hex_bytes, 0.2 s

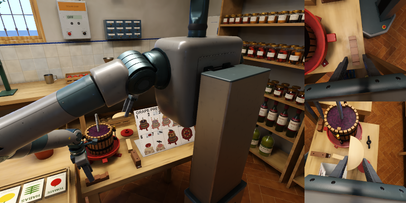R -192 545 1044, -37 92 -17, -41 0 91, 55. L -329 709 662, 15 99 8, 43 0 -90, 54. Base. Camera 1528, 0 40 91, 100 1 0

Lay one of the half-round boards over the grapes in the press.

A4E7888878077FD802A58800800800800800800948800800800
